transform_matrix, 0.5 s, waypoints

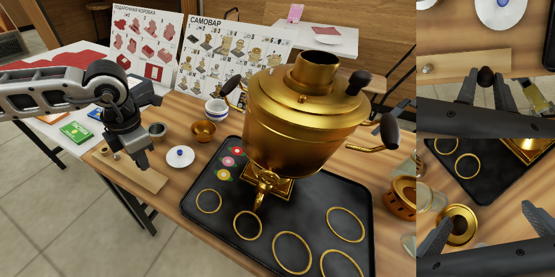R 379 -433 143, -24 44 -87, 87 49 1, 110. L 391 165 81, 0 0 -100, -75 -66 0, 25. Base. Head 0 46. Camera 120 0 441, 69 0 -72, 0 -100 0
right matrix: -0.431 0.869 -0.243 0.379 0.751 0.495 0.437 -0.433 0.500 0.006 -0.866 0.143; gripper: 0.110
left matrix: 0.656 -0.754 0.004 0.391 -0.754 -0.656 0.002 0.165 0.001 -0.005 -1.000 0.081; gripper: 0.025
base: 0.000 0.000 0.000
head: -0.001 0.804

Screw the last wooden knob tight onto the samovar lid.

right matrix: -0.421 0.875 -0.238 0.380 0.762 0.483 0.431 -0.433 0.492 0.001 -0.870 0.143
left matrix: 0.975 -0.221 0.005 0.403 -0.221 -0.975 0.005 0.106 0.003 -0.006 -1.000 0.184; gripper: 0.014
head: -0.008 0.802
